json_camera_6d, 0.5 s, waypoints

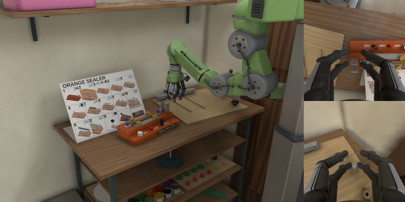R 475 -84 1847, -3 13 99, 100 -2 3, 28, tips 18 -22 147, 18 22 147, -18 14 148, -18 -14 148. L 120 -18 1491, 1 92 38, -75 26 -61, 28, tips 18 22 147, 18 -22 146, -18 -22 147, -18 22 147. Base. Camera 716, -1 -92 -38
{"right": {"position": [0.475, -0.084, 1.847], "rotation": [-0.024, -0.991, 0.131, 0.999, -0.020, 0.032], "gripper": 0.028, "thumb": [0.018, -0.022, 0.147], "index": [0.018, 0.022, 0.147], "middle": [-0.018, 0.014, 0.148], "ring": [-0.018, -0.014, 0.148]}, "left": {"position": [0.120, -0.018, 1.491], "rotation": [0.665, 0.278, -0.693, -0.746, 0.259, -0.613], "gripper": 0.028, "thumb": [0.018, 0.022, 0.147], "index": [0.018, -0.022, 0.146], "middle": [-0.018, -0.022, 0.147], "ring": [-0.018, 0.022, 0.147]}, "base": [0.000, 0.000, 0.000]}

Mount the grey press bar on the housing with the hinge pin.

{"right": {"position": [0.475, -0.100, 1.840], "rotation": [-0.023, -0.991, 0.132, 0.999, -0.019, 0.031], "gripper": 0.028, "thumb": [0.018, -0.022, 0.147], "index": [0.018, 0.022, 0.147], "middle": [-0.018, -0.005, 0.141], "ring": [-0.018, 0.005, 0.140]}, "left": {"position": [0.120, -0.018, 1.491], "rotation": [0.660, 0.284, -0.696, -0.751, 0.257, -0.608], "gripper": 0.029, "thumb": [0.018, 0.023, 0.147], "index": [0.018, -0.022, 0.146], "middle": [-0.018, -0.023, 0.147], "ring": [-0.018, 0.023, 0.147]}, "base": [0.000, 0.000, -0.001]}
